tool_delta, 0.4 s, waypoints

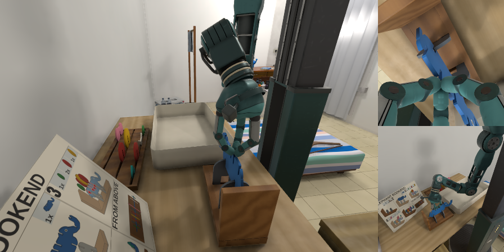R 103 221 341, 0 100 -1, -56 1 83, 0, tips 0 -9 151, 8 4 151, -6 3 150. Base. Camera 404, -1 42 91, 100 2 0

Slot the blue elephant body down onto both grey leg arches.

R486523490500500500524t500525485i473484478m528485479 B500500500
